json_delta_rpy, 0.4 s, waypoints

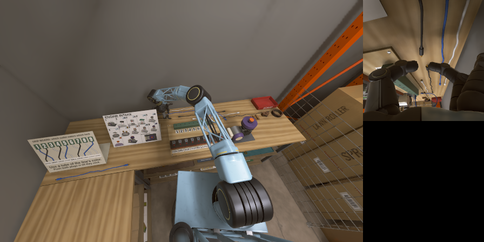R 794 383 67, 7 -36 -93, 100 0 8, 22, tips 0 -24 158, 30 124 157, 0 22 160, -30 125 157. Base. Head 3 53. Camera 14 208 1004, 60 3 -80, 5 -100 0

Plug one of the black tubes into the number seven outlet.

{"arm": {"position": {"x": -2.1, "y": -1.7, "z": -64.6}, "rotation": {"roll": 0.0, "pitch": 0.0, "yaw": 0.5}, "thumb": {"thumb_x": 0.0, "thumb_y": 0.3, "thumb_z": 0.1}, "index": {"index_x": 0.0, "index_y": 0.3, "index_z": -0.3}, "middle": {"middle_x": 0.0, "middle_y": 0.1, "middle_z": -0.1}, "ring": {"ring_x": 0.0, "ring_y": 0.2, "ring_z": -0.2}}}
